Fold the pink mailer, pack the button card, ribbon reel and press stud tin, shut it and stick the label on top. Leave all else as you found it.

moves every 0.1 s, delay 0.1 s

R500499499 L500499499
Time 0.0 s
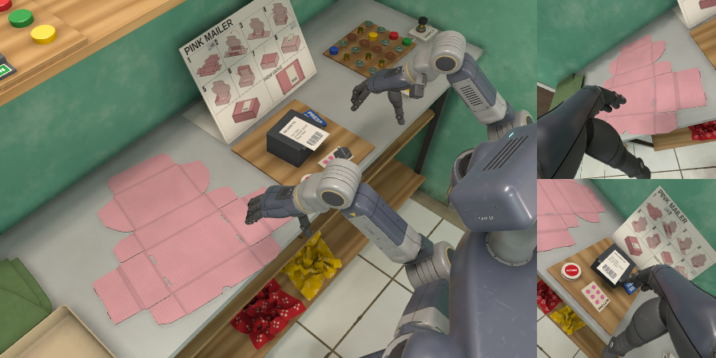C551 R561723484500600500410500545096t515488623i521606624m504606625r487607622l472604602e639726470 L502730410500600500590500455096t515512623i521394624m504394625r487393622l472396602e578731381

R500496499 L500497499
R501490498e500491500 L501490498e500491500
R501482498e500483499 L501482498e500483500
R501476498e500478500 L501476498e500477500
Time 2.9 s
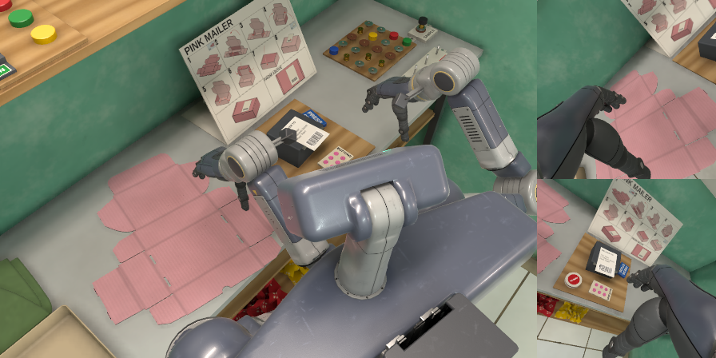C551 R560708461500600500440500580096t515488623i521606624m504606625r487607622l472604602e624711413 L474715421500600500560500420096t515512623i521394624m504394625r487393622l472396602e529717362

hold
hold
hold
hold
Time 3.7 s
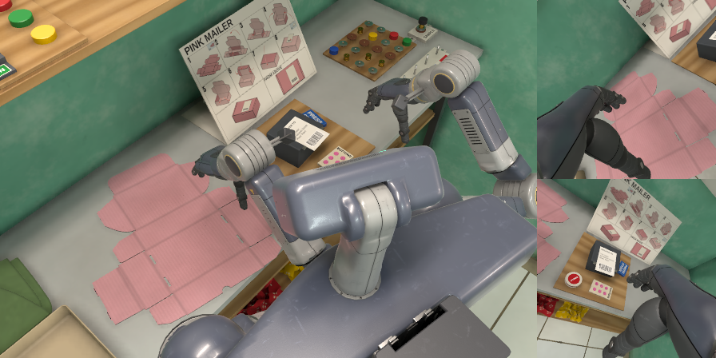C551 R560708461500600500441500581096t515488623i521606624m504606625r487607622l472604602e623711411 L474715422500600500559500419096t515512623i521394624m504394625r487393622l472396602e528717362

hold
hold
Li499500500m500508500r500502501
Li497500500m500530494r500525500l501510505
Li495500500m501553474r501555484l504540505
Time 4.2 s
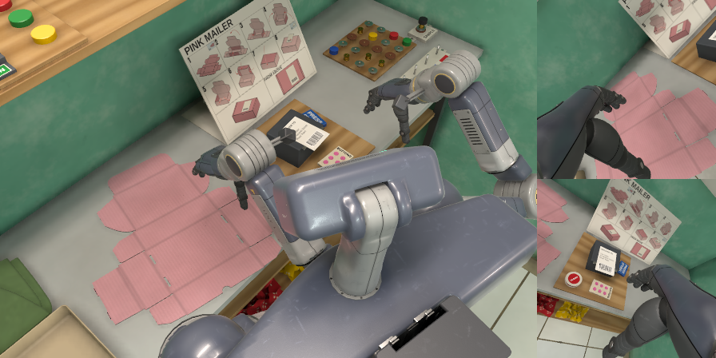C551 R560708461500600500441500581096t515488623i521606624m504606625r487607622l472604602e623711411 L474715422500600500559500419096t515512623i521394624m504395625r487393622l472396602e528717362

Li495500500m502551453r502560458l507562484
Lm502530457r502539446l506552457
Lm501510475l503525456
Lm500501492l500503473
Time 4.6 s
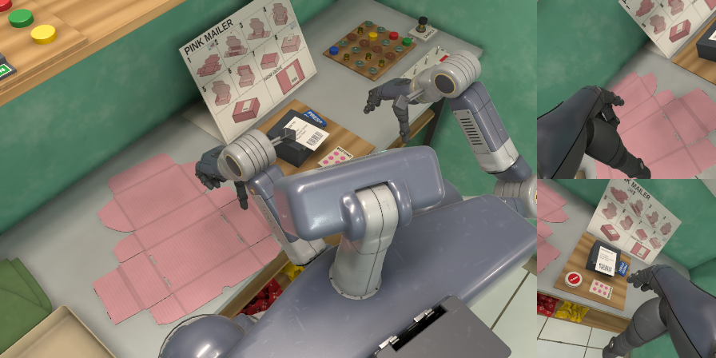C551 R561708461500600500441500581096t515488623i521606624m504606625r487607622l472604602e623711411 L474715422500600500559500419072t515512623i515395624m506455583r489459583l478458588e528717362

Lm500501498r500499496l500500493
Lm500500499l501500498
Rm500499500 Lr500500499l501500498
Ri498500500m500485500r500492501l500499501
Ri496500500m500453485r500462496l502480507
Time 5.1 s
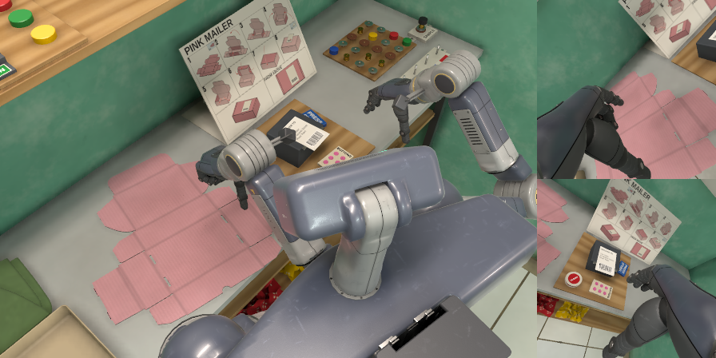C551 R561708461500600500441500581096t515488623i521606624m504606625r487607622l472604602e623711411 L474715422500600500559500419072t515512623i515395624m506456574r490460566l479462562e528717362

Ri495500500m501445465r502437471l505448498
Rm502458453r502446450l507437471
Ri498500500m502482464r502473451l505458452
Rr501495472l502486464
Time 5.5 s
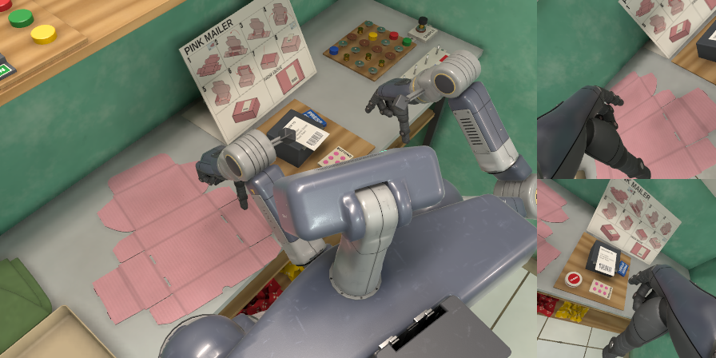C551 R561708461500600500441500581074t515488623i516605624m505549592r489545595l477552600e623711411 L474715422500600500559500419072t515512623i515395624m506456574r490460566l479461560e528717362

Rl500500482
Rr500500497l500501495
Rm500500499
Rl501500498 L499499499
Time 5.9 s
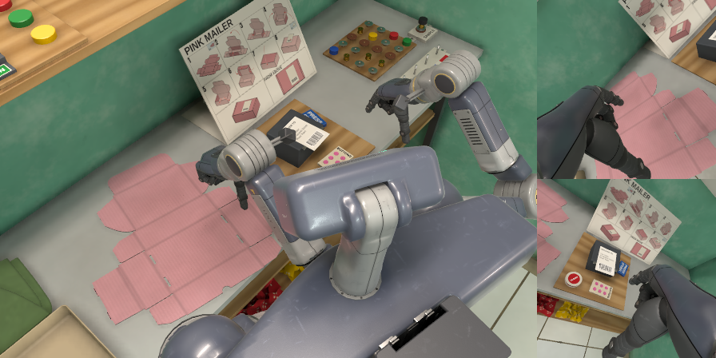C551 R561708461500600500441500581072t515488623i516605624m506544575r490540567l478538561e623711411 L474715422500600500559500419072t515512623i515395624m506456574r490460566l479461560e528717362

Rl501500499 L497497500501500500500
L495495501503500501500e495502504
L492493502504499501500e492504506
L489490503504499501500e490503509
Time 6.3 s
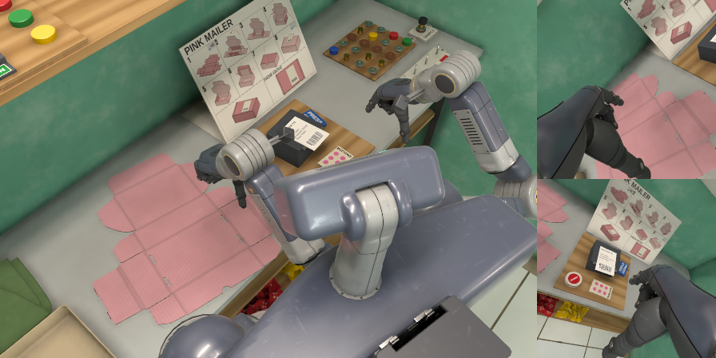C551 R561708461500600500441500581072t515488623i516605624m506544574r490540566l479539560e623711411 L473714422499600502559502419072t515512623i515395624m506456574r490460566l479461560e527717363

L487488503505500502500e487504511
L485486504507500503500e486506511
L482483505508499503500e483506513
L480481505508499504500e478506515
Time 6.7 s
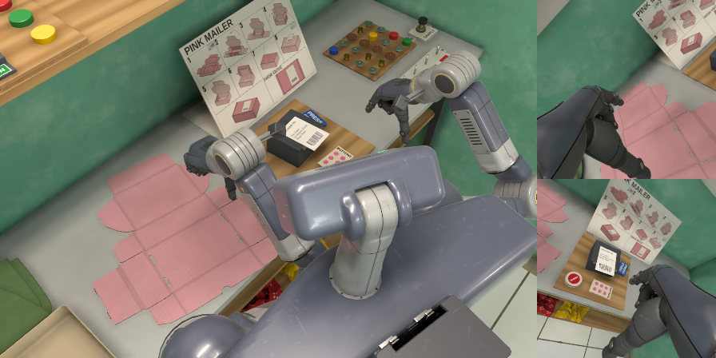C551 R561708461500600500441500581072t515488623i516605624m506544574r490540566l479539560e623711411 L467709425496599509559510420072t515512623i515395624m506456574r490460566l479461560e521719367

L479479504509500505500e475507515
L478478504509501506500e474507514
L478478503509501507500e471508514
L478477502509501508500e467509513
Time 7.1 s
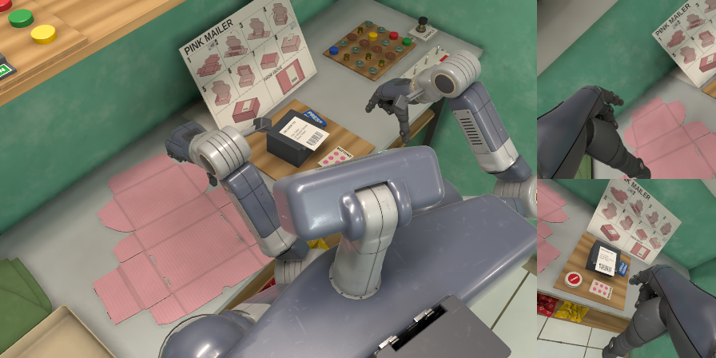C551 R560708461500600500441500581072t515488623i516605624m506544574r490540566l479539560e623711411 L458700428489597522558524422072t515512623i515395624m506456574r490460566l479461560e511721374

L478477501508502510500e463510512
L479478500507503511500e461510510
L480480499507503511500e459510508
L482482498505504512500e456510505
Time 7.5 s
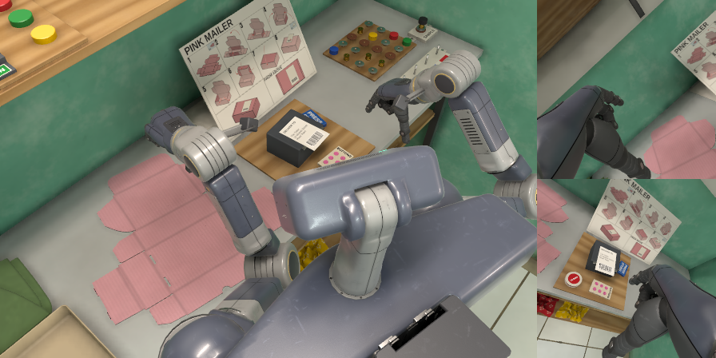C551 R561708461500600500441500581072t515488623i516605624m506544574r490540566l479539560e623711411 L447690430475591534550542424072t515512623i515395624m506456574r490460566l479461560e495725379

L484485498503505513500e454510502
L485490498501506514500e453510498
L487496497499506514500e452511493
L488501497497507514500e452511489
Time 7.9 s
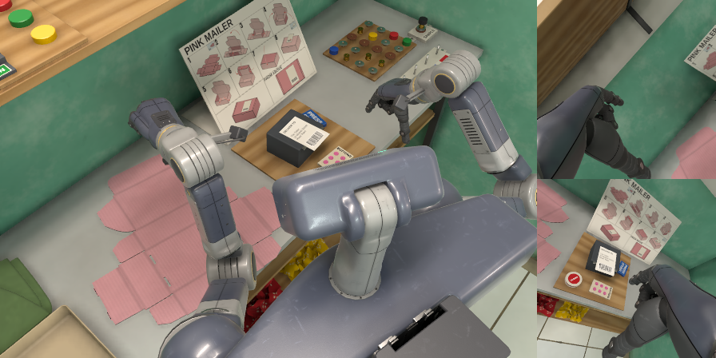C551 R560708461500600500441500581072t515488623i516605624m506544574r490540566l479539560e623711411 L440683430460583540535554423072t515512623i515395624m506456574r490460566l479461560e474729380

L490506497495508513500e453510486
L498505501496512512500e455506485
L508500506497517511500e458500485
L512501506497519510500e459496484
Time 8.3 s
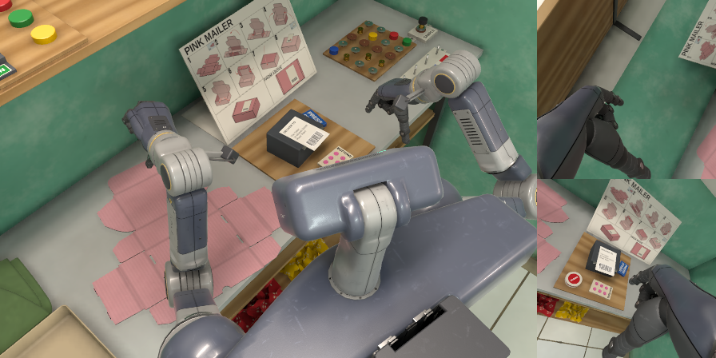C551 R560708461500600500441500581072t515488623i516605624m506544574r490540566l479539560e623711411 L436684430449576541513554417072t515512623i515395624m506456574r490460566l479461560e453733374

L504508502494517510500e458497479
L492519498490514510500e459499474
L484526494488512509500e461500469
L482531490487512508500e465501465
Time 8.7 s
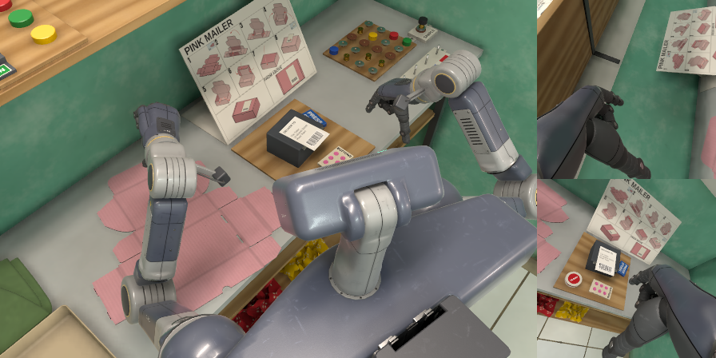C551 R561708461500600500441500581072t515488623i516605624m506544574r490540566l479539560e623711411 L437689432448572546483544412072t515512623i515395624m506456574r490460566l479461560e435732365

L483534486486511506500e468501462
L484536483486511503500e471500460
L485537480486510501500e474500458
L486538476486510499500e479500457
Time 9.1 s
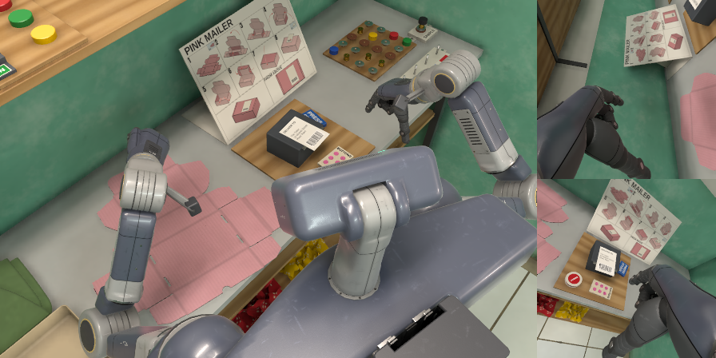C551 R560708461500600500441500581072t515488623i516605624m506544574r490540566l479539560e623711411 L429704427448576539464522409072t515512623i515395624m506456574r490460566l479461560e421732348

L487537473487509496500e484501457
L490536472488508494500e487500457
L492534470489508493500e490499458
L494531469490507492500e494500460
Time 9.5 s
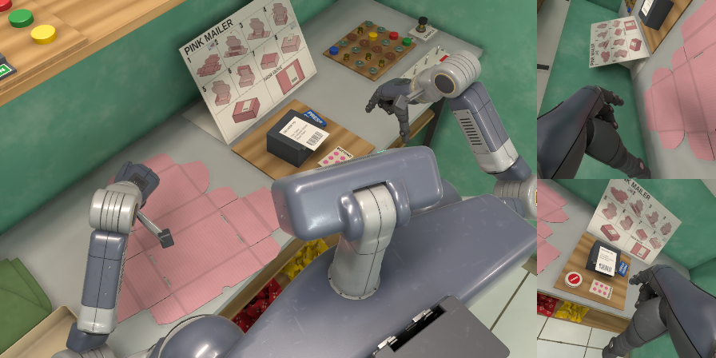C551 R560708461500600500441500581072t515488623i516605624m506544574r490540566l479539560e623711411 L424722415457585530452506412072t515512623i515395624m506456574r490460566l479461560e413733328

L497528469491506490500e497500462
L500525470493505489500e500499463
L501522471494504489500e502499465
L502518473495503489500e504499468
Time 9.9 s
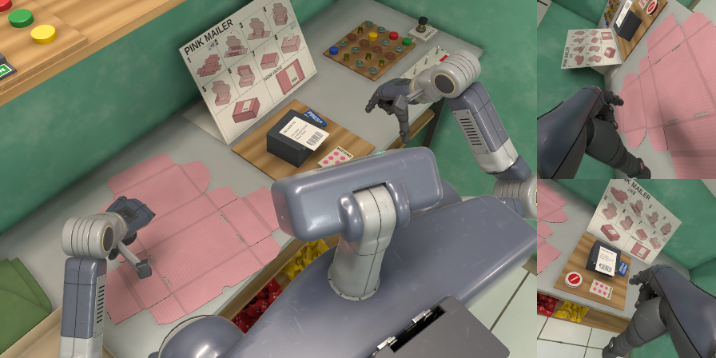C551 R560708460500600500441500581072t515488623i516605624m506544574r490540566l479539560e623711411 L424735402472594521445502417072t515512623i515395624m506456574r490460566l479461560e412733311

L503516474496502489500e505499471
L505513476497502489500e506499473
L505510479498501489500e507499476
L505508481499500490500e508499479
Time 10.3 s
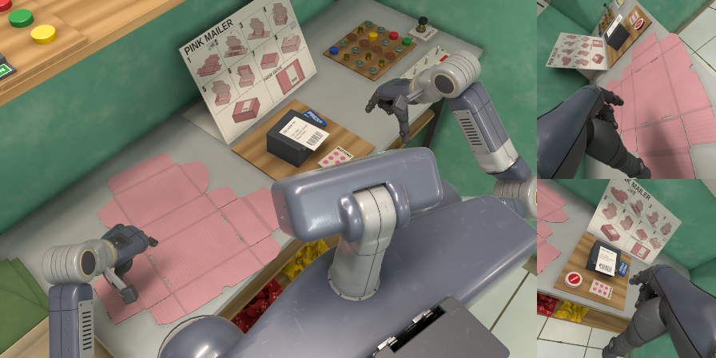C551 R560708460500600500441500581072t515488623i516605624m506544574r490540566l479539560e623711411 L426743390489598516442507419072t515512623i515395624m506456574r490460566l479461560e414733297

L505506483499500491500e507499481
L505505486500500492500e506499484
L504504488500500493500e506499487
L503502490500500494500e505499490
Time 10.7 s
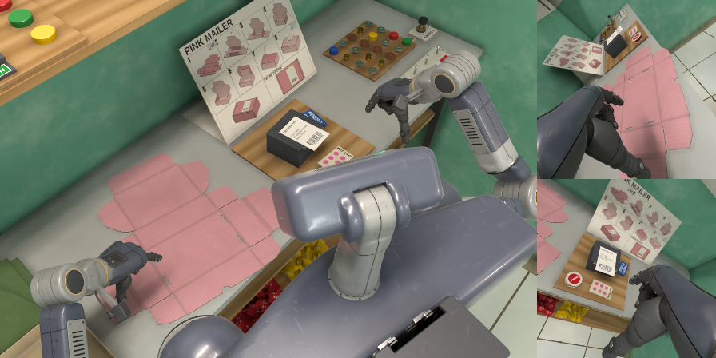C551 R560708460500600500441500581072t515488623i516605624m506544574r490540566l479539560e623711411 L428746383503599516443514419072t515512623i515395624m506456574r490460566l479461560e418733288

L503501493500500495500e504500493
L503501495500500497500e502500495
L501500496500500498500
hold
